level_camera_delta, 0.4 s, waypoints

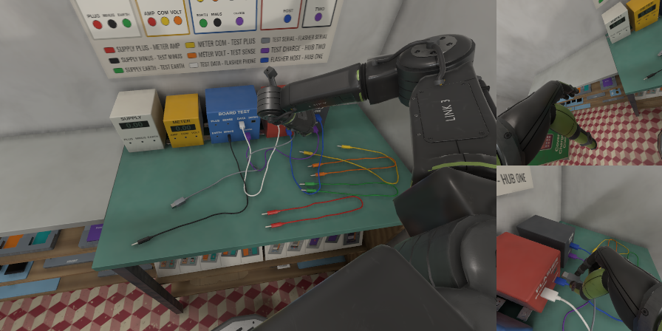R 148 483 573, -3 90 44, 99 -3 15, 5, tips 17 31 124, 16 56 125, 6 45 62, -10 43 55, -22 42 51. L -436 315 34, 0 100 0, 49 0 -87, 96, tips 15 12 123, 21 -106 124, 4 -106 125, -13 -107 122, -28 -104 102. Base. Head -29 49. Camera 574, 0 76 65, 100 0 0

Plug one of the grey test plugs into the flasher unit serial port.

R500500504501497498495t500519494i503483493m500500500r500500500l500500500 L500500500500500500500 B500500500
